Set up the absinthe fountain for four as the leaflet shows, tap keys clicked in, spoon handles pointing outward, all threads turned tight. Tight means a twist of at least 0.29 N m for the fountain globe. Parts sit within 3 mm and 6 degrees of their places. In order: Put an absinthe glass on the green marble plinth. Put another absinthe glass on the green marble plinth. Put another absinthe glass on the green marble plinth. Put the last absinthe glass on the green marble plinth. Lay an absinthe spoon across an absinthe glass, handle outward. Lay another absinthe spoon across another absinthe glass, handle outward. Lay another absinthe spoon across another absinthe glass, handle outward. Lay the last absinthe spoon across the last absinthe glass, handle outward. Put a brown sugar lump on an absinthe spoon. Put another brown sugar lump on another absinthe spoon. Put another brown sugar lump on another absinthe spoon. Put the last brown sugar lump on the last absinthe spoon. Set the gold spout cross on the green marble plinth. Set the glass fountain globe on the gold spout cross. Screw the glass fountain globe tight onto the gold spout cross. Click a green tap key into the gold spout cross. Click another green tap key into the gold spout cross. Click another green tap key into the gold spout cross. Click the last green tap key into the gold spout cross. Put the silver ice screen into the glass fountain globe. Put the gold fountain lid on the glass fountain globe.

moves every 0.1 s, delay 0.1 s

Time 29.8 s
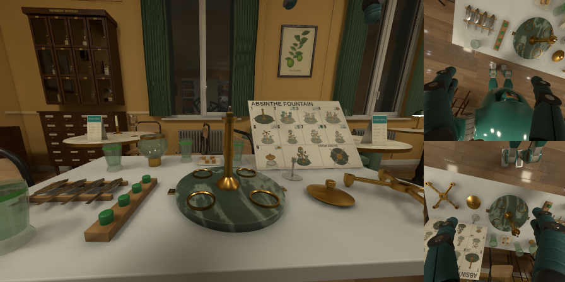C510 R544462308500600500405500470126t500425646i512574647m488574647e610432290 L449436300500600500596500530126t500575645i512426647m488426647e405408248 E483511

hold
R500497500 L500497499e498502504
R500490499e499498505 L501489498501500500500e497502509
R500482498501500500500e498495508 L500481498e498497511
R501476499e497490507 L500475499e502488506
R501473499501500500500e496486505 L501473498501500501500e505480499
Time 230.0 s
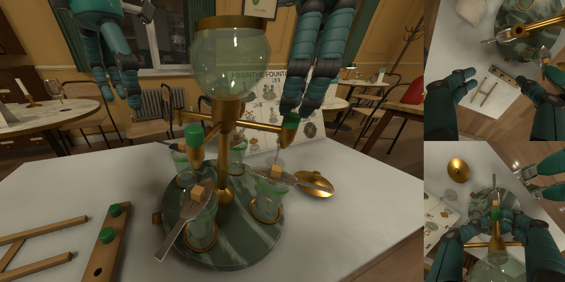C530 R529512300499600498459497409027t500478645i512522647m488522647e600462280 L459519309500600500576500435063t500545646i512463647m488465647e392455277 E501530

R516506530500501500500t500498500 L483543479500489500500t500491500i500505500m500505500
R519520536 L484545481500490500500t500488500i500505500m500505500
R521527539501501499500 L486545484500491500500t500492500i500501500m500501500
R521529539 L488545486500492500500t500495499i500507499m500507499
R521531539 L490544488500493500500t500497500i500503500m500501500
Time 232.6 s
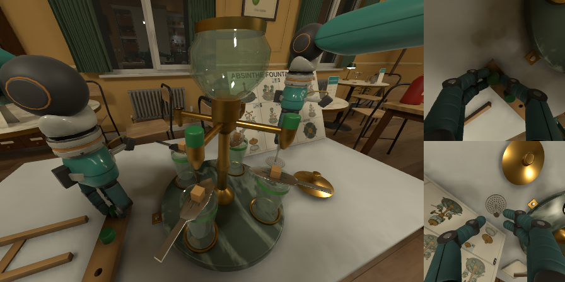C530 R552552345500600500457499410030t500476645i512523647m488523647e591482283 L449568296500600500589500454014t500516644i512485646m488485646e385479271 E501530

Lt500489496m500510496
Lt500488495i500509497m500512496
Lm500511496
Lm500512496
L500499500m500511496
L500491500
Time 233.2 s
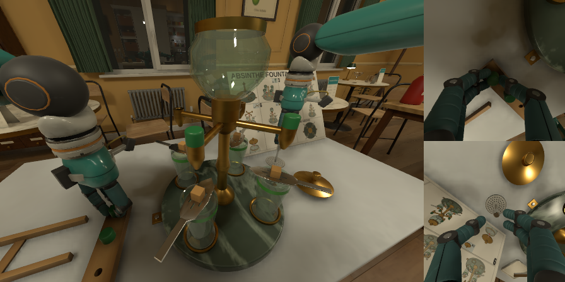C530 R552552345500600499457499410030t500476645i512523647m488523647e591482283 L449568296500600500589500454011t500514644i512486645m488486646e385479271 E501530

L500480501
L501467502
L502456505
L504451511
L507451518e506473506
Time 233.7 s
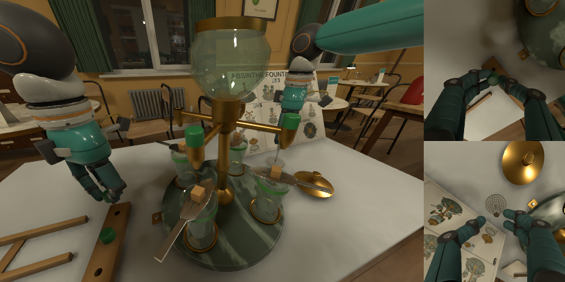C530 R552552345500600500457499410030t500476645i512523647m488523647e591482283 L450551298500600500589500455011t500514644i512486645m488486646e383469271 E501530

L512457528t500489496i500508498
L515464537
L519474543500500501500
R500500500 L522481546m500510496
L529483544i500507497
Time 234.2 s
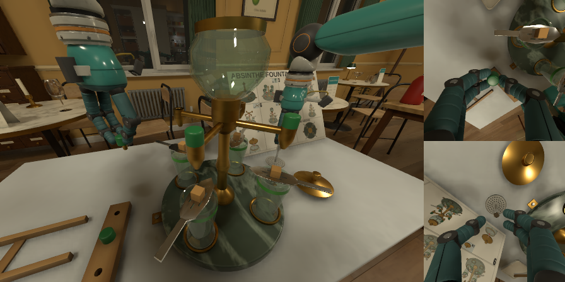C530 R552552345500600499457499410030t500476645i512523647m488523647e591482283 L458532316499600500589501455011t500515645i512486646m488486646e396462281 E501530

L535482538501499501500
L541482530t500490496m500509496
L546482523t500489495i500508497m500510496
L549483515t500487494i500509496m500512495
L551483508501500501500t500490496i500507497m500509496
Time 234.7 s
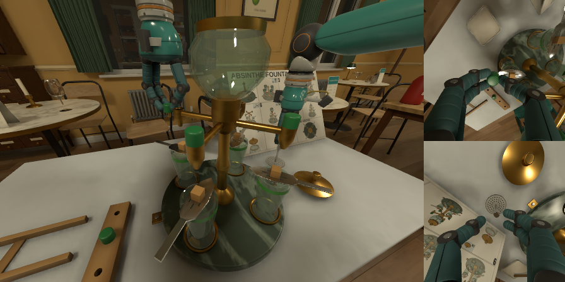C530 R552552345500600499457499410030t500476645i512523647m488523647e591482283 L479522334498600500590502455011t500514644i512486646m488486646e421460291 E501530

L552483502
L552484497
L548486494501499500500m500510497
L542489493
L533491493501500500500
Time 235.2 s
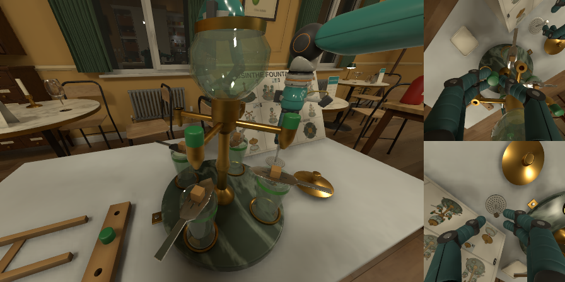C530 R552552345500600499457499410030t500476645i512523647m488523647e591482283 L507514333497600501590503456011t500514644i512486646m488486646e447456293 E501530

L524495495
L514499497
L506503499
L502503500
hold
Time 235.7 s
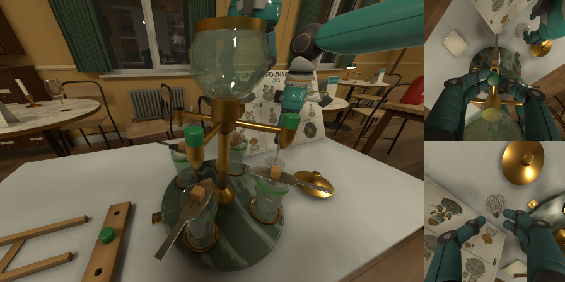C530 R552552345500600499457499410030t500476645i512523647m488523647e591482283 L516512331497600502590504456011t500514644i512486646m488486646e453456292 E501530

hold
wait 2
L500505499500500501500
L500510499499501501500
L500511500
L500510500500500500500
